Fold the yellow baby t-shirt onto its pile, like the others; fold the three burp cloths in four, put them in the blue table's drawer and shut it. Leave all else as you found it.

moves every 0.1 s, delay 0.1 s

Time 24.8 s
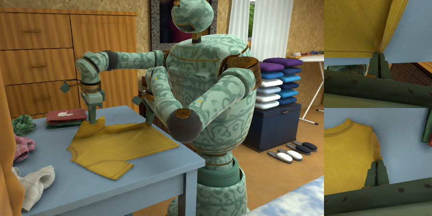C517 R433578461489598519451478585004e439527521 L484588486480591536454459579003e517562401

R510505483505500503500e516503472 L502500497507500505500
R511506483505500503500e517503473 L502501497507500505500
R511507483505500503500 L503501497507500504500
R511509484505499503500 L503501497508500504500
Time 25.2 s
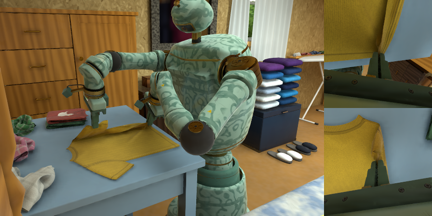C517 R437580454486596525452471583004e445528512 L485589485475586544457449575003e523567398

R510509485505499503500 L502501497508500504500
R510510485505500503500 L502502497507500504500
R509511486505500504500 L502503497507500504500e524517498
R508512487505500504500 L502503498506500504500
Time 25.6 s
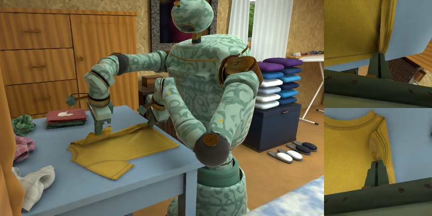C517 R442584447482592534454462580004e456531499 L486590484469579554461438568003e535576396

R508512488504500503500 L502503498506500503500
R507511490503500503500 L502503498505500503500
R506509493503499502500e520515487 L501503498504499503500
R503505496e514516492 L501502500503500502500
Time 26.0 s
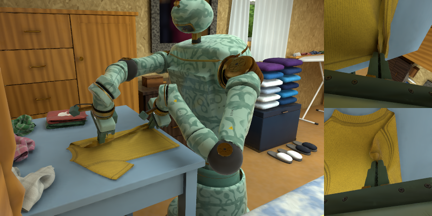C517 R444589442478589539456455578004e466536492 L487591482466573560464431563003e543580395

R501503499501500501500e507511497
hold
hold
hold
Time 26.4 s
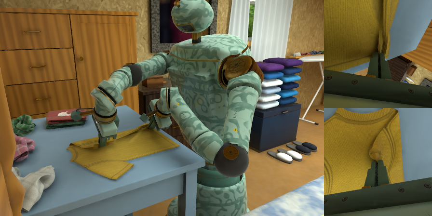C517 R445591442477589540456454577004e468539491 L487592482465571561465430562003e544581395

hold
hold
R501499499499500499500 L503499497
R503500497497500498515 L505498494501499500511
R505500494494500497500 L505497493
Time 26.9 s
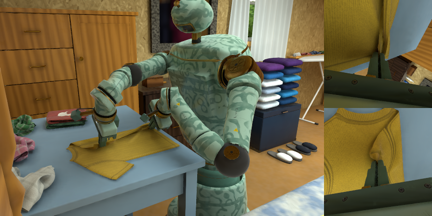C517 R445591441478590539455456578012e467538491 L488591481465571561464429561014e546580394

R506500491492500495500 L504497493
R508499486490500494500 L504497493498500499500
R511499481489500494500 L505496492496500498500
R513498480489500494500 L506495492495500497500
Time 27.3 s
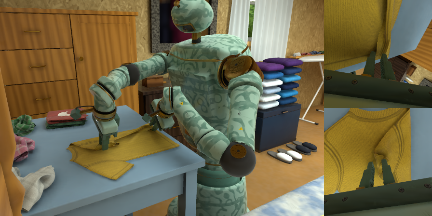C517 R448591435485595526452470582019e465538493 L489590478466573559463431563014e547577392

R512498482490500494503 L506495491495500497504
R508497488491500495500 L505495490493500497500
R504496494493500496500 L505494489492500496500
R502493499494500497500 L506492489491500494500
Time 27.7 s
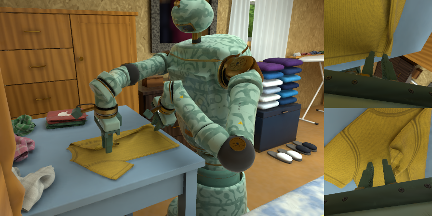C517 R452590430492599514450483585022e464539494 L492588474469579553460439568018e544571388

R503490501495500497500 L506490488489500493504
R504486502495500498500 L506489488489501494500
R503484503496500498503 L506488487489500494500e482471496
R504482505496500497500 L506487486489500493500e483469497
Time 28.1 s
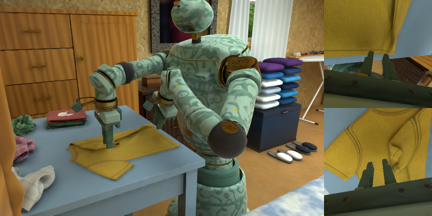C517 R453585430495600507450491586023e458537498 L494583469476589540455454576022e537559386

R504481506496500497503 L505485486489500493504e484466497
R503481507496500497500 L505485487490500494500
R503482507497500498500 L505486488491500495500
R503485506498500498500 L504488490493500496500
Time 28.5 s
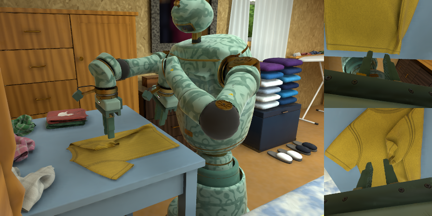C517 R454577433499600502450498586026e452534503 L496578463484595527452469582026e532546385

R502488505498500499500 L502491493495500497500
R501493503 L502495497497500498500
L501498499
hold
